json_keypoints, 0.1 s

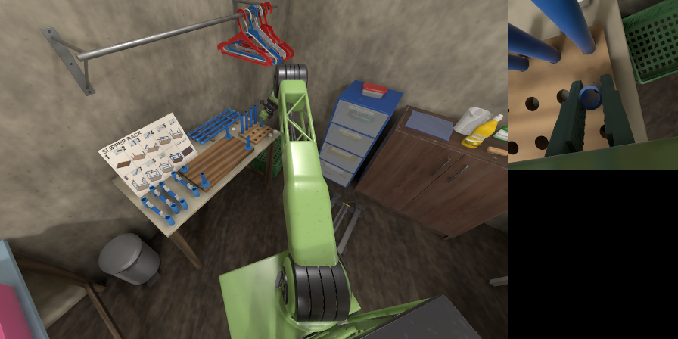R 1133 -268 57, 39 26 -88, 54 -84 0, 18. Base. Camera 14 169 890, 62 -22 -75, -33 -95 0
{"arm": {"points": [1085.5, -298.9, 163.2, 1122.3, -252.1, 57.3, 1143.1, -284.2, 57.2]}, "base": [0.0, 0.0, 0.000]}

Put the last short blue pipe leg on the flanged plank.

{"arm": {"points": [1084.6, -298.5, 179.4, 1126.3, -259.3, 73.5, 1137.4, -276.4, 73.5]}, "base": [0.0, -0.1, 0.000]}
